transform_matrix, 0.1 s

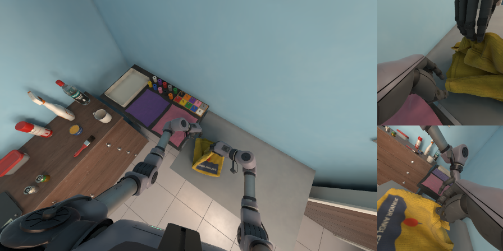R 390 -105 173, 5 27 -96, 36 89 28, 0, tips 16 47 121, 22 61 126, 5 59 126, -11 53 122, -29 53 110. L 471 25 126, -22 -9 -97, -62 78 7, 15, tips 15 -25 125, 22 -67 126, 5 -44 74, -11 -40 66, -27 -38 60. Base. Camera 214 14 991, 35 9 -93, 25 -97 0
right matrix: -0.933 0.356 0.055 0.390 0.357 0.893 0.275 -0.105 0.049 0.276 -0.960 0.173; gripper: 0.000; thumb: 0.016 0.047 0.121; index: 0.022 0.061 0.126; middle: 0.005 0.059 0.126; ring: -0.011 0.053 0.122; little: -0.029 0.053 0.110
left matrix: -0.751 -0.623 -0.219 0.471 -0.621 0.779 -0.088 0.025 0.226 0.070 -0.972 0.126; gripper: 0.015; thumb: 0.015 -0.025 0.125; index: 0.022 -0.067 0.126; middle: 0.005 -0.044 0.074; ring: -0.011 -0.040 0.066; little: -0.027 -0.038 0.060
base: 0.000 0.000 0.000

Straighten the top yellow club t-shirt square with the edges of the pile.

right matrix: -0.930 0.361 0.068 0.387 0.364 0.882 0.298 -0.108 0.047 0.302 -0.952 0.174; thumb: 0.021 0.074 0.105; index: 0.020 0.036 0.115; middle: 0.005 0.046 0.120; ring: -0.011 0.052 0.122; little: -0.030 0.054 0.110
left matrix: -0.701 -0.672 -0.238 0.476 -0.670 0.735 -0.103 0.019 0.244 0.087 -0.966 0.124; thumb: 0.014 -0.025 0.125; index: 0.022 -0.068 0.126; middle: 0.005 -0.044 0.075
